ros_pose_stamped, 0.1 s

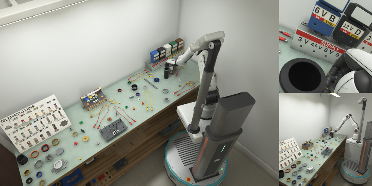R 736 44 820, 12 16 -98, 98 12 14, 0, tips 24 52 155, 26 78 157, 9 62 100, -14 58 89, -30 56 80. Base. Camera -701 666 2110, 68 -14 -72, -26 -96 -7
pose: {position: {x: 0.7359, y: 0.0445, z: 0.8198}, orientation: {x: -0.656, y: -0.748, z: -0.098, w: 0.008}}
gripper: {position: 0.0000}
thumb: {thumb_x: 0.0245, thumb_y: 0.0521, thumb_z: 0.1547}
index: {index_x: 0.0263, index_y: 0.0777, index_z: 0.1573}
middle: {middle_x: 0.0090, middle_y: 0.0617, middle_z: 0.0996}
ring: {ring_x: -0.0139, ring_y: 0.0581, ring_z: 0.0886}
little: {little_x: -0.0302, little_y: 0.0563, little_z: 0.0804}
base: {forward: 0.0000, left: 0.0000, turn_left: 0.000}

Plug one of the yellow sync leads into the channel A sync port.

pose: {position: {x: 0.7357, y: 0.0444, z: 0.8228}, orientation: {x: -0.656, y: -0.749, z: -0.096, w: 0.009}}
gripper: {position: 0.0006}
thumb: {thumb_x: 0.0254, thumb_y: 0.0569, thumb_z: 0.1530}
index: {index_x: 0.0269, index_y: 0.0734, index_z: 0.1555}
middle: {middle_x: 0.0089, middle_y: 0.0616, middle_z: 0.0999}
ring: {ring_x: -0.0141, ring_y: 0.0583, ring_z: 0.0884}
little: {little_x: -0.0296, little_y: 0.0566, little_z: 0.0805}
